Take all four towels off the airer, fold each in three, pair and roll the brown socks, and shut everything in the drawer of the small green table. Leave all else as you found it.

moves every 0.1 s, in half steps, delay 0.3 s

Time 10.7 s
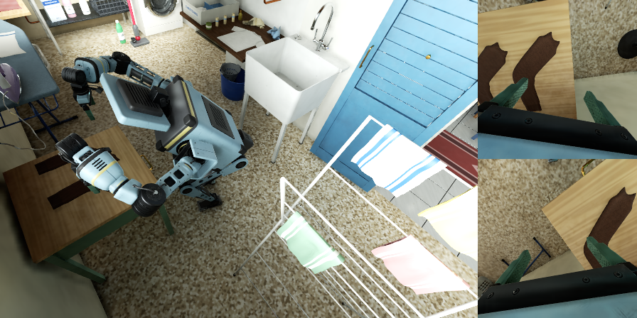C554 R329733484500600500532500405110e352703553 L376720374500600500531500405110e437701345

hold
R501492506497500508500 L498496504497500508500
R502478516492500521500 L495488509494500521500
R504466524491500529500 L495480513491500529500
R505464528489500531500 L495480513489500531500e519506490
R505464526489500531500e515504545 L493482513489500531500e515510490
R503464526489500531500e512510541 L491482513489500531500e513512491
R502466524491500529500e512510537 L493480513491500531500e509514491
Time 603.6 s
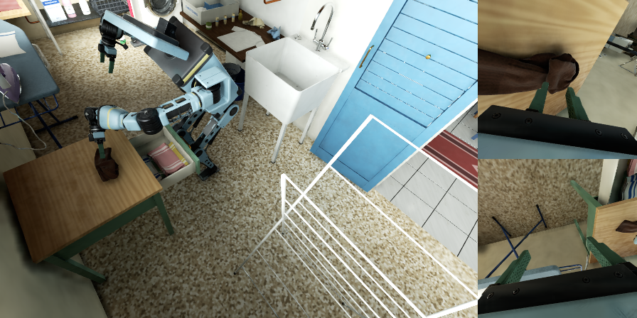C554 R330712553467591473563500423110e333692637 L351754426512572432546435440035e418701443

L497480506511500507500
hold
hold
hold
L509504487511498507506
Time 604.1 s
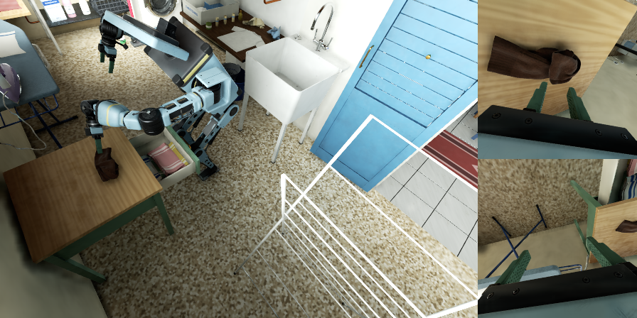C554 R330712553467591473563500423110e333692637 L350746429504582443552450431040e421696438

L517508474522498516512
L523508467528498519500
L521506470528498517505
L519506472526498517500
L519506472526498517506
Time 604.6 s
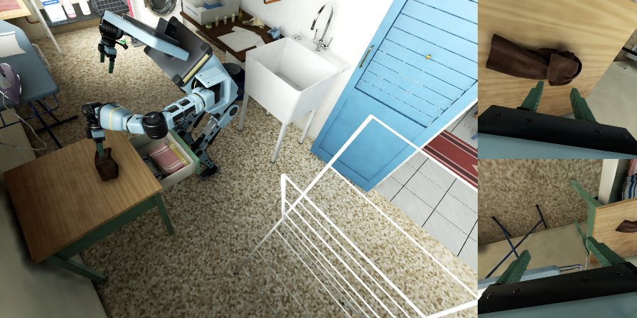C554 R330712553467591473563500423110e333692637 L352747425498588452556461427052e426697433

L521504470528498517500
L521504470528498517506
L521504470526498519500e559514472
L521506472526498519505e558510474
L521504470526498517500e554516480
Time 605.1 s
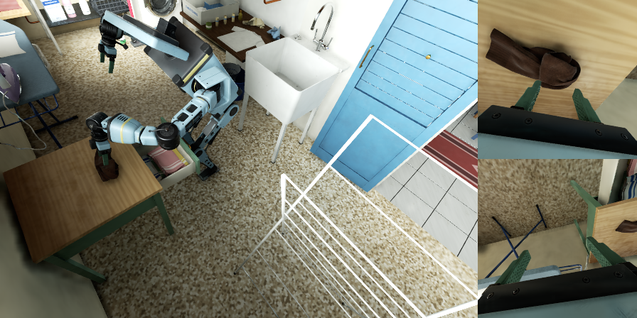C554 R330712553467591473563500423110e333692637 L358748417484596476561490422069e441701422

L521504470526498517506e548516483
L519502470526498517500e547516487
L519504474526498517500
L508510485520500514500
L500522496511500509500
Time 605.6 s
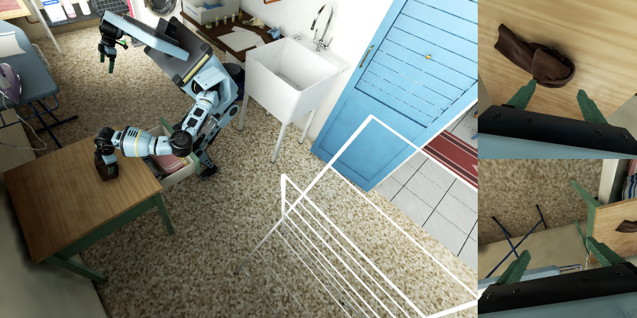C554 R330712553467591473563500423110e333692637 L363749409468595499562520424080e456705416

L494526503507500507500
L494526503507500507500
L496528502509500505500
L494528503509500505500
L494528503507500507500
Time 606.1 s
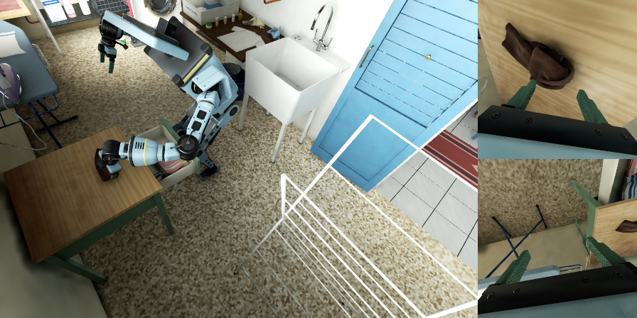C554 R330712553467591474563500423110e333692637 L364754407458590512559537428080e463710415

L494524503507500507500
L498514502
hold
L500500500
hold
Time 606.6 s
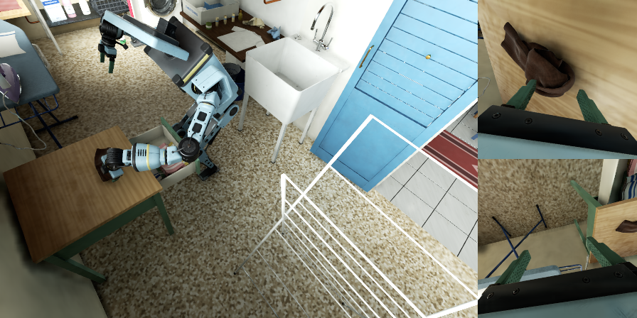C554 R330712553467591474563500423110e333692637 L363761407454587518557545431080e464715416

L500502500
L500504502
L498506502
L498508500
L498508500
L500508500
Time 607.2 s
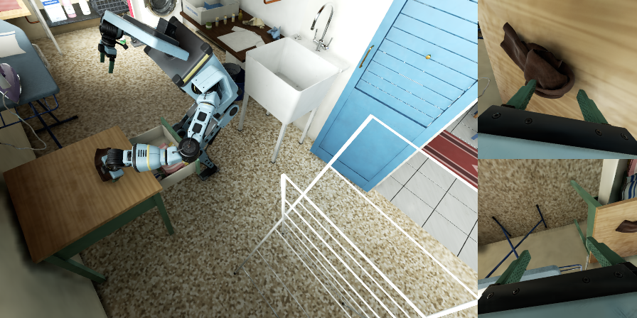C554 R330712553467591474563500423110e333692637 L363761408453587518557545431080e464716416

L500508500502500500500
L500508500
L498508502
L498508502
L498508500
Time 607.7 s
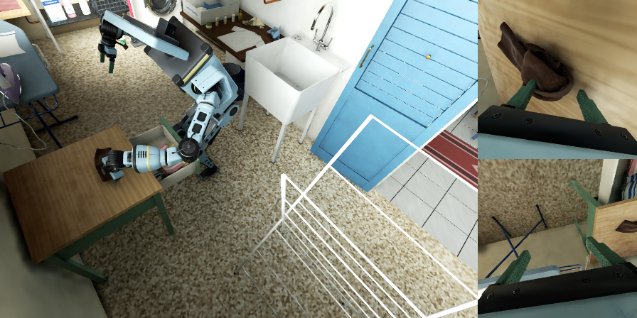C554 R330712553467591474563500423110e333692637 L363764408454587519557545431080e463717416

L500508500
L500510502
L500510502
L500500500
hold
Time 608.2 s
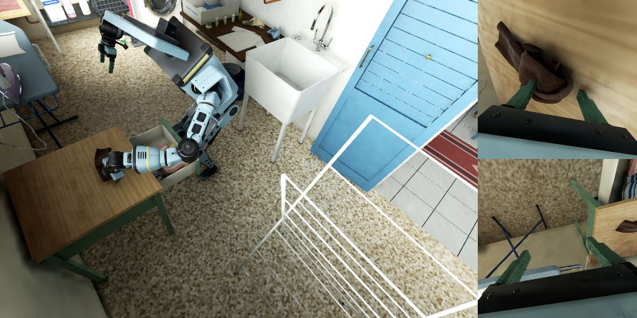C554 R330712553467591474563500423110e333692637 L362766408453586519557546431080e463718417

hold
hold
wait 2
L498500502500500502494
hold
L496500504500502500500
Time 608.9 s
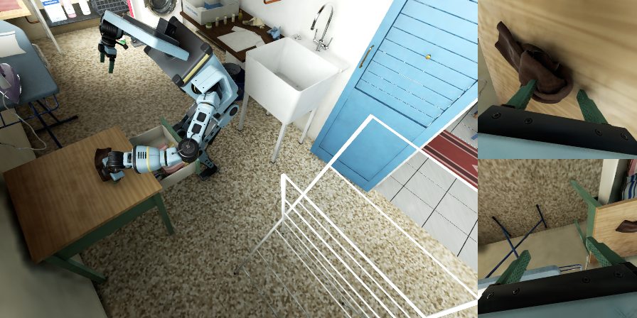C554 R330712553467591474563500423110e333692637 L362766408454587519557545431080e463718417

L496502504500502500495
L496502504
L496502504500500500495
L496502504
L496502502500500500495
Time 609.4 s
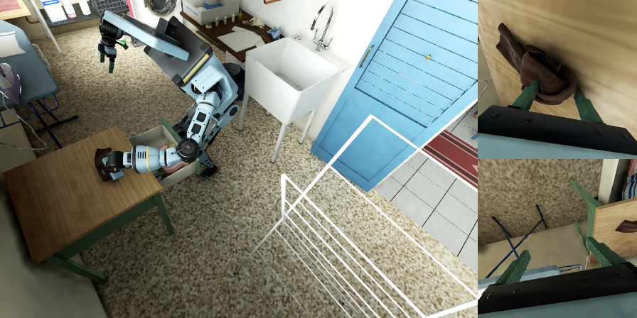C554 R330712553467591474563500423110e333692637 L362766409453586519556546431069e462718417

L496504504
L496502504500500500495
L496502504
L496502504500500500495
L496504504
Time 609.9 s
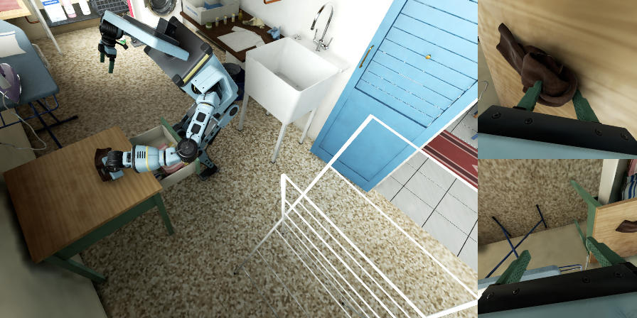C554 R330712553467591474563500423110e333692637 L361767410453586519556546431054e462719417

L496504504500500500495
L496502504
L496502504500500500495
L496502504
L496504504500500500495
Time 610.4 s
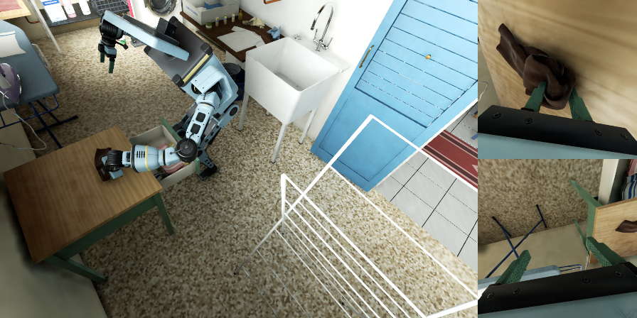C554 R330712553467591474563500423110e333692637 L360767411453586519556546431044e461719418

L496504504
L498504504500500500495
hold
L500502500500500500495
hold
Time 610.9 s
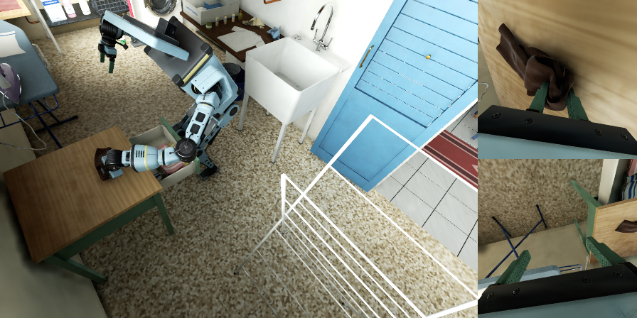C554 R330712553467591474563500423110e333692637 L359768412453586519556546431030e460719418

L500500500500500500495
hold
L500500500498500500495
hold
L500502500500500500495
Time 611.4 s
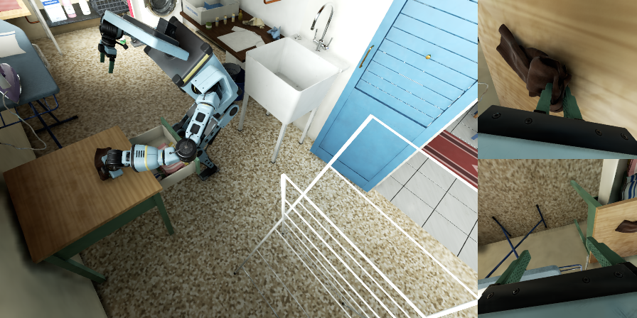C554 R330712553467591474563500423110e333692637 L359768413453586520556546431021e460720418

hold
L500504500500500500495
hold
hold
hold
L500502500500500498496
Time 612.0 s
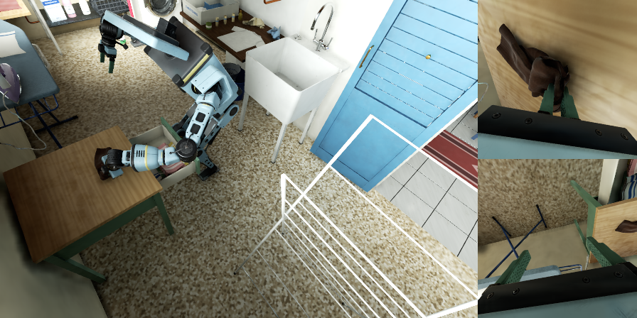C554 R330712553467591474563500423110e333692637 L359768413453586519555546431013e461720418

hold
L500504500500500500504
hold
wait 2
L496492502495500492500
L494480505491500489500
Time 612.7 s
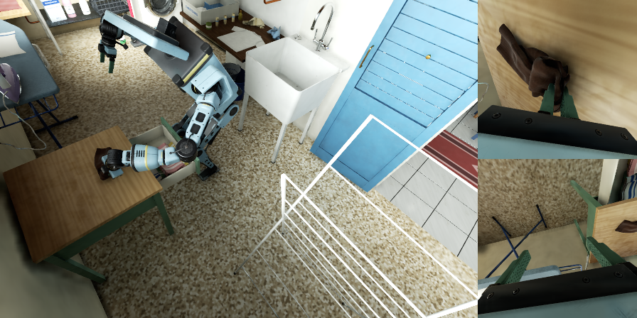C554 R330712553467591474563500423110e333692637 L359768413453586519555546431012e461720418

L493472507487502487500
L493472507487502487500
L489470511482504486500
L490472515480506484500
L488472517478506482500
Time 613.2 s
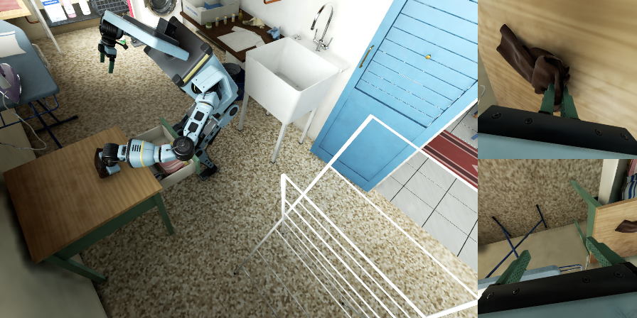C554 R330712553467591474563500423110e333692637 L358763414459590513558537427012e457716418

L488474515478506482500
L488480515478506486500
L490488515481506488500e467476511
L490492517481506488500e467476513
L488490515481506488500
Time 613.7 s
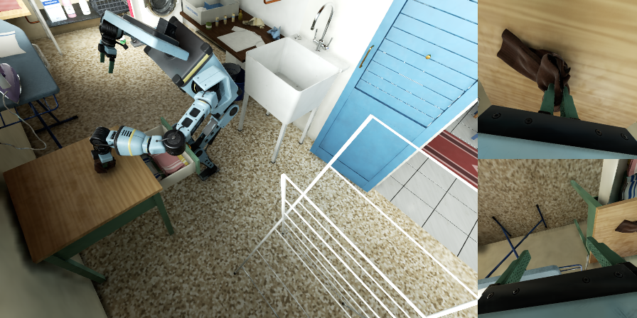C554 R330712553467591474563500423110e333692637 L355756417473596497558513419012e448709420

L488490517481506488500
L488490517481504490500
L490496517481504490500
L488500517479506488500
L486502520479508488500
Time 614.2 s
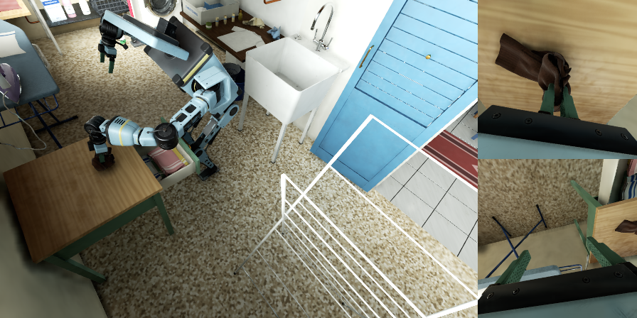C554 R330712553467591474563500423110e333692637 L352753422483597480554492416012e439704424

L486502520479508490500
L488502519479506490500
L488502519479506490500
L488502519479508490500
L488506517481508490500
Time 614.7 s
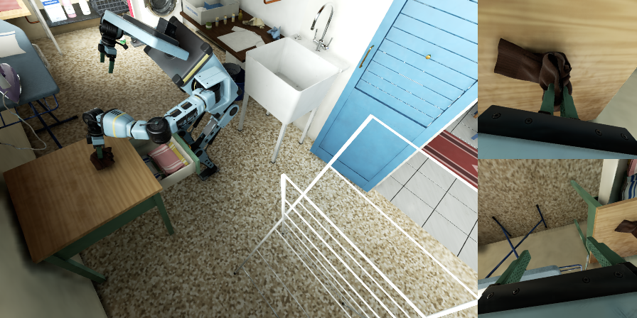C554 R330712553467591474563500423110e333692637 L348754427490592463547471417012e430702430

L490508517481508490500
L490508517479508492500
L490508517479506492500
L490508517481506492500
L492510515483506494504
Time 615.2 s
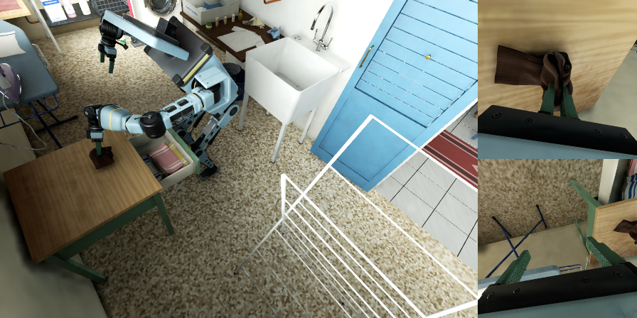C554 R330712553467591474563500423110e333692637 L345755432495584447538452421012e422701437

L495512509485506493500e484500520
L497512506485504495500
L497510508485504495500
L495512509487504495500
L497512506487504495500
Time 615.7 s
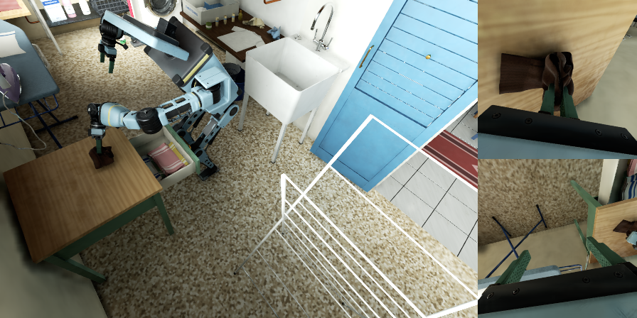C554 R330712553467591474563500423110e333692637 L343758435497575434531438428011e416702444

L498508504
hold
hold
L498502504496502498500
L497506508494502497500
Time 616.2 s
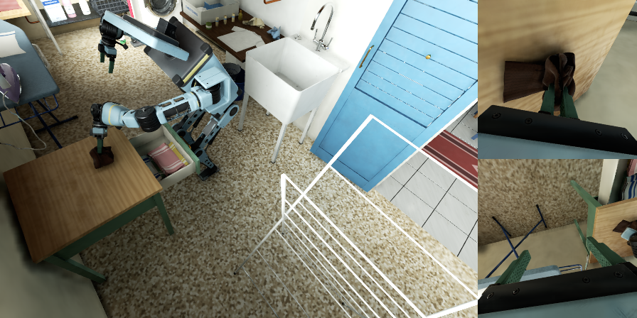C554 R330712553467591474563500423110e333692637 L342760437497568427527430434011e413704449

L495508511492502497500
L495508509490502497500
L497508508490502497500
L497508508492502497500
hold
L498502502
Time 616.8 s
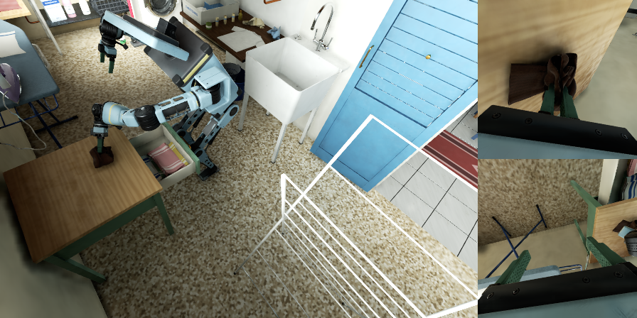C554 R330712553467591474563500423110e333692637 L341762439497564423525426437011e411705452

hold
hold
L500500500500500500508
L502498500
L502498498500500500510
L502498496500500500506
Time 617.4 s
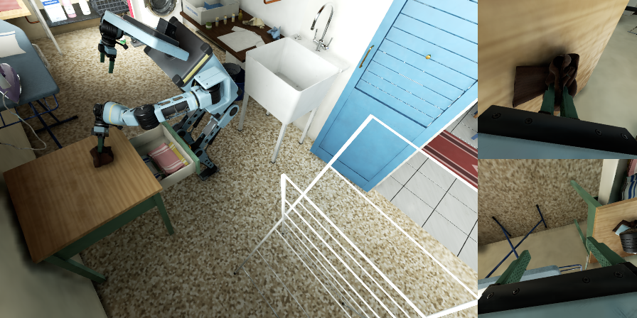C554 R330712553467591474563500423110e333692637 L341763440498561421523424440011e410706455

L502498498500500500506
L502496498
hold
L500494504
L501490512
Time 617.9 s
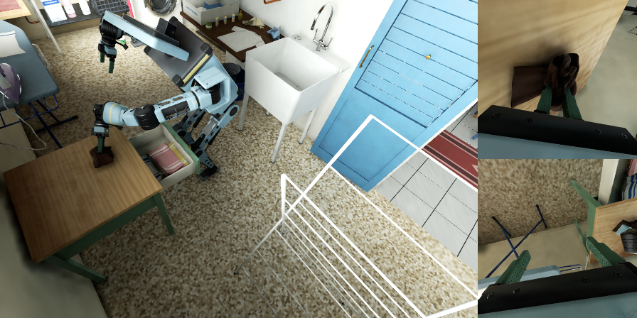C554 R330712553467591474563500423110e333692637 L341762439498561421523424440027e411706454

L500486516
L500486516
L500488516
L500488518
L500488518
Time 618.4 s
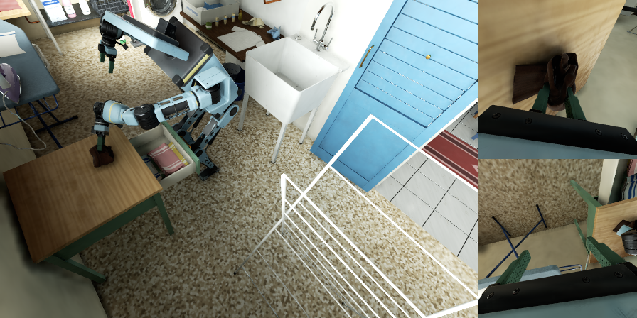C554 R330712553467591474563500423110e333692637 L342760441497561421523424440028e410705454

L500486516500500500505
L499478514508500503500
L499468512519500508511e510472477
L499464510525500509500
L497464512525500509506
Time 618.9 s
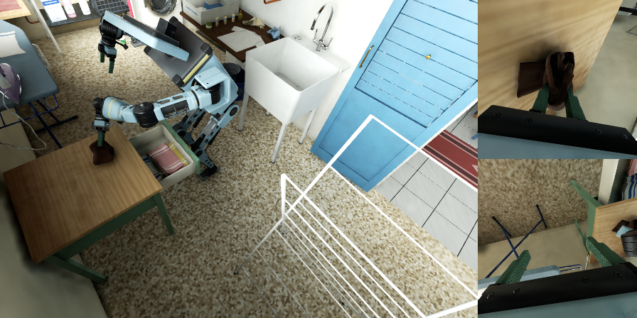C554 R330712553467591474563500423110e333692637 L342756446497561421523424440028e410703455

L497466512525500509500
L497466510523500508500
L499478506515500505500
hold
hold
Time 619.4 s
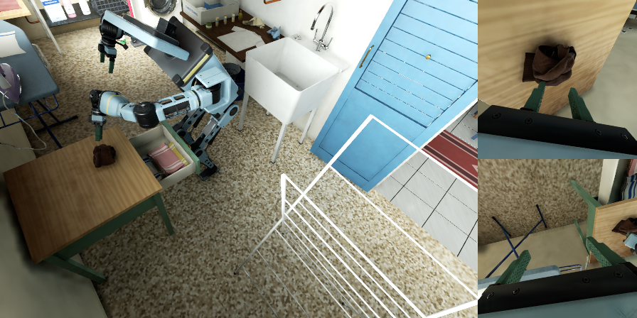C554 R330712553467591474563500423110e333692637 L341747449492576435529440425045e413697448

hold
hold
hold
L500502500
hold
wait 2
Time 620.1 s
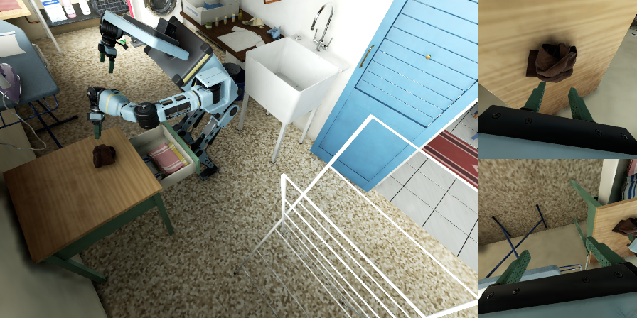C554 R330712553467591474563500423110e333692637 L341745450490580440530445422045e414696446

L500504498509500509506
L502508496520500518513
L503510494524498522500
L501510494525498524507
L500510496523500524500e538516460
L502508496522500522507e540514462
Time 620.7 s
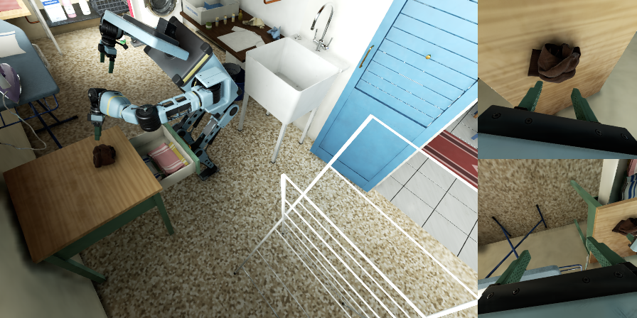C554 R330712553467591473563500423110e333692637 L341746450485583446533453418058e417698442

L502508496524500522500e540518464
L501508494524500522507
L501508494522500522500
L501506494522500522507
L501506494522500522500
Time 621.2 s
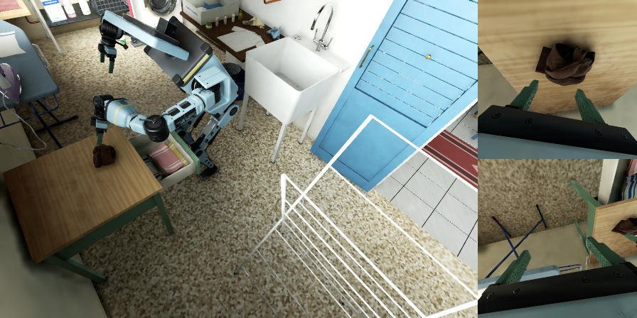C554 R330712553467591473563500423110e333692637 L341748449467588465541480411072e428702432

L501508494522498520500
L498516496513500513500
L496524498505500506500
L496528498
L498528498
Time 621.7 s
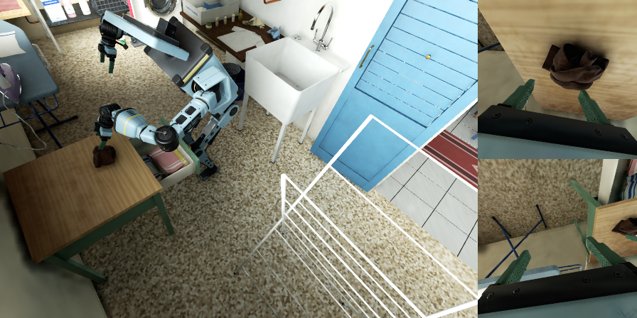C554 R330712553467591473563500423110e333692637 L342750447450585483543507410086e439710424

L498526496
L498526496
L498516498
hold
hold
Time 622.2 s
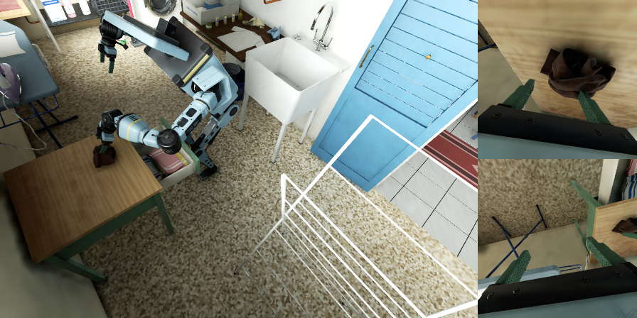C554 R330712553467591474563500423110e333692637 L341757446448584485543510410086e441714425

L500500500
hold
L500502500e502494498
L500506500
L500508498
L498512498
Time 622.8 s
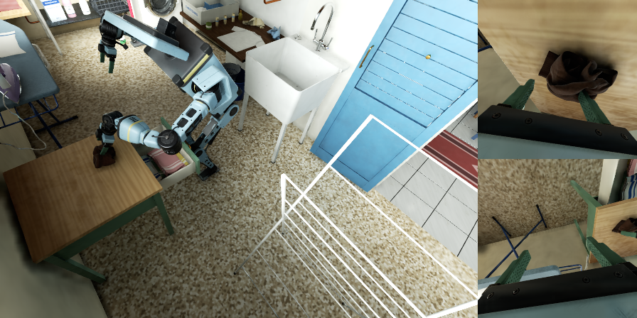C554 R330712553467591474563500423110e333692637 L341759446448584485542510410086e441715425

L498510498
L500510500
L500510500
L498512498
L498512498
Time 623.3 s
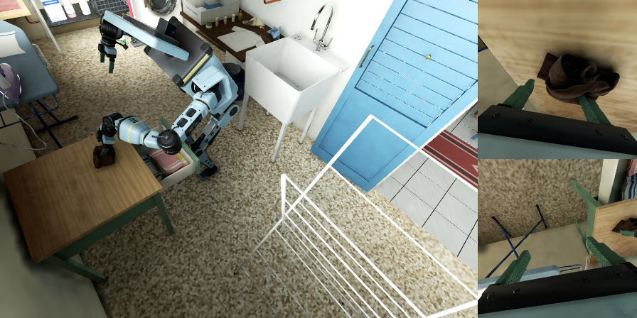C554 R330712553467591474563500423110e333692637 L340761446448584485542510410086e441715425

L500510500502502498500
L500508500
L500504500500500500500
hold
hold
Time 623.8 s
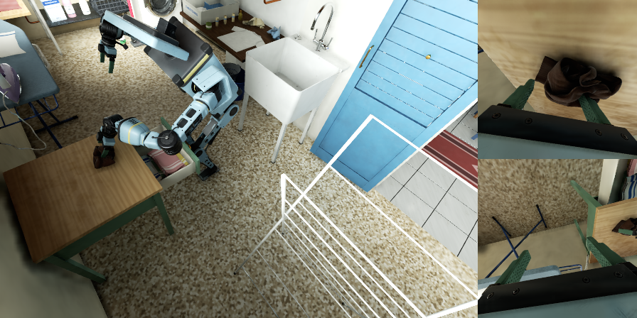C554 R330712553467591474563500423110e333692637 L340764445449585486542510410086e441717426

hold
L498502500500500500495
hold
L498502498502498502495
L498500496502498502495
L496500496500500500495
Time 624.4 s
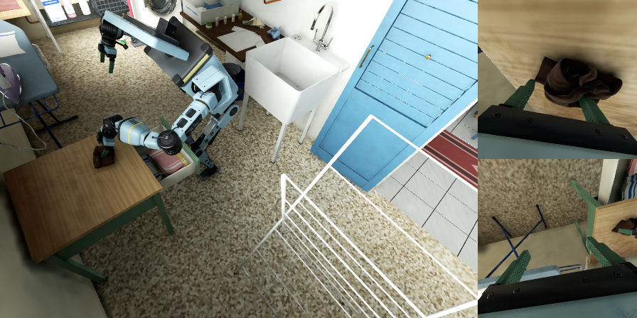C554 R330712553467591474563500423110e333692637 L340764445449584485542510410081e441717426

L496500498500500500495
L496500498500500500495
L496500498500500500495
L496500498500500500495
L498500496500500500495
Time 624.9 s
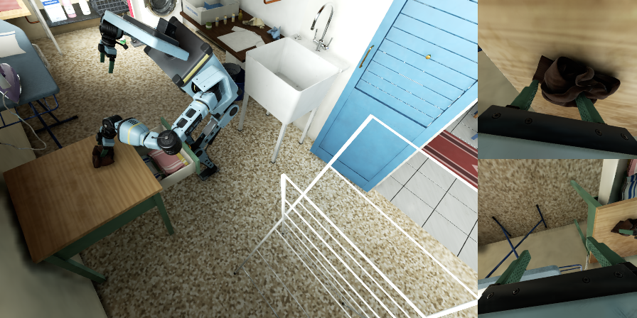C554 R330712553467591474563500423110e333692637 L339764445448584485543511410069e440717426

L498500498500500500495
L500500498500500500495
L500502500500500500495
L500502500500500500495
L500500500500500500495
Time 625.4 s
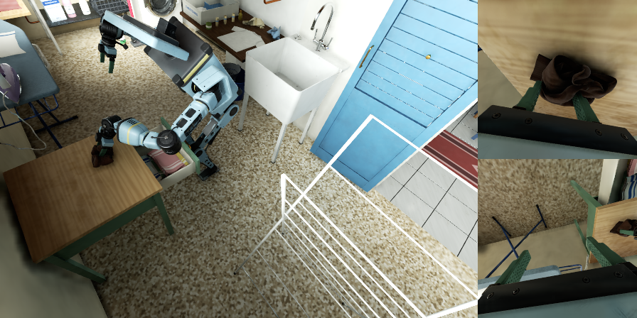C554 R330712553467591474563500423110e333692637 L338764444448584485543511410056e440717426

L500500500500500500495
L500500500500500500495
L500500500500500500495
hold
L500500500500500500497
